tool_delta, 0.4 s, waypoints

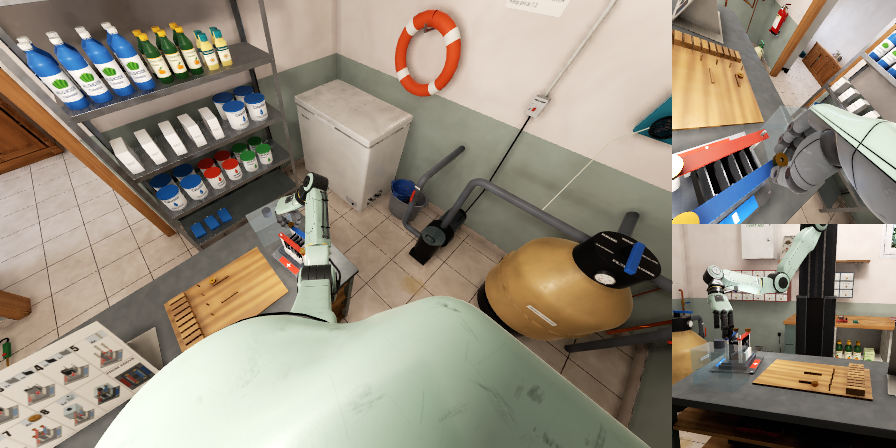R -192 778 553, 0 100 0, -99 0 14, 19, tips 20 36 149, 31 74 150, 8 74 150, -13 48 80. Base. Camera 940, 0 82 58, 100 0 0

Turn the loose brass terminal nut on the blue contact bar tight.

R501500500501501564481t503532488i498486495m499485493r500500496 B500500500
